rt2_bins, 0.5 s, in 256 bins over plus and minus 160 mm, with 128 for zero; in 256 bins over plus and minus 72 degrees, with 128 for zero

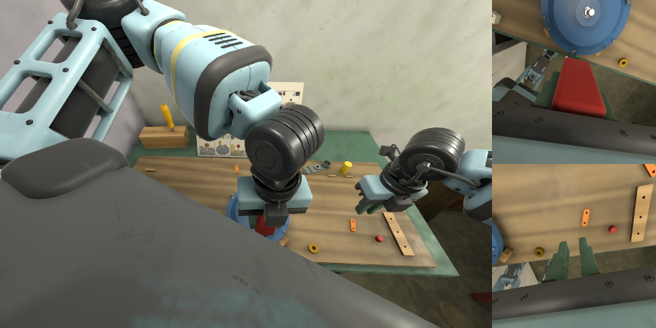R 434 -146 148, 0 0 -100, 48 -87 -1, 17. L 254 64 223, -6 -1 -100, 51 -86 -2, 42. Base. Camera 112 35 573, 57 30 -77, 46 -89 0

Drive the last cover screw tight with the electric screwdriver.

0 128 128 128 128 128 128 216 128 128 128 128 128 128 181 128 128 128
